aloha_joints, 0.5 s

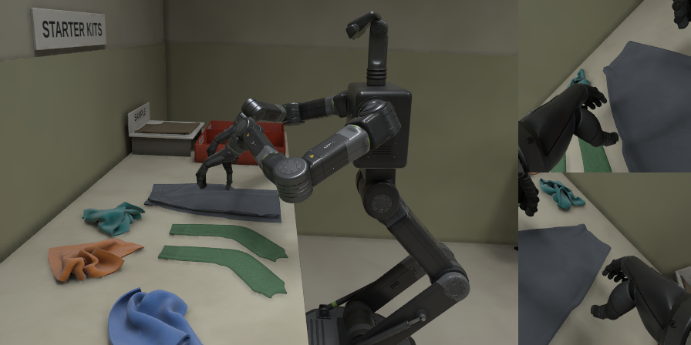R joints 70 38 -69 107 44 -78 53, 529 -115 122, 2 0 -100, 98 19 2, 65, tips 15 6 124, 21 87 125, 4 87 125, -13 87 121, -28 89 109. L joints 62 36 -62 109 36 -84 57, 519 124 103, 2 0 -100, -100 8 -2, 65, tips 15 -7 125, 21 -86 125, 4 -87 125, -12 -87 122, -28 -89 109. Torso joints 281. Base. Camera 271 1590 602, 7 -95 -29, -100 -8 4
[1.077, 0.636, -1.086, 1.909, 0.629, -1.472, 0.992, 0.68, 0.015, -0.007, 0.125, 0.021, -0.086, 0.125, 0.004, -0.087, 0.125, -0.012, -0.087, 0.122, -0.028, -0.089, 0.109, 1.223, 0.661, -1.201, 1.865, 0.767, -1.359, 0.933, 0.68, 0.015, 0.006, 0.124, 0.021, 0.087, 0.125, 0.004, 0.087, 0.125, -0.013, 0.087, 0.121, -0.028, 0.089, 0.109, 0.281, 0.000, 0.000, 0.000]

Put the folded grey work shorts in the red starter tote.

[1.087, 0.599, -1.091, 1.871, 0.636, -1.444, 0.955, 0.67, 0.015, -0.007, 0.125, 0.021, -0.087, 0.125, 0.004, -0.087, 0.125, -0.012, -0.088, 0.122, -0.028, -0.090, 0.109, 1.223, 0.661, -1.200, 1.866, 0.768, -1.358, 0.933, 0.68, 0.015, 0.006, 0.124, 0.021, 0.087, 0.125, 0.004, 0.087, 0.125, -0.013, 0.087, 0.121, -0.028, 0.089, 0.109, 0.281, -0.001, -0.011, 0.048]
